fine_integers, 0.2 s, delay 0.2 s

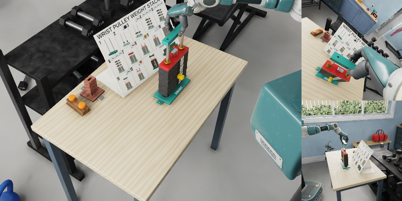R 651 33 314, 1 4 -100, 86 50 3, 22, tips 14 28 124, 23 65 125, 5 65 125, -10 43 56, -22 42 51. Base. Camera -263 581 1108, 60 -29 -75, -44 -90 0
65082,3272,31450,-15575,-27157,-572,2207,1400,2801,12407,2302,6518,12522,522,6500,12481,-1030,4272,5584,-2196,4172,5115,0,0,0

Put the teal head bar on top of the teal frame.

65063,3301,31278,-15684,-27070,-523,746,1691,5488,11432,2165,5259,12133,508,4999,11830,-1063,4221,5613,-2158,4168,5123,13,0,1
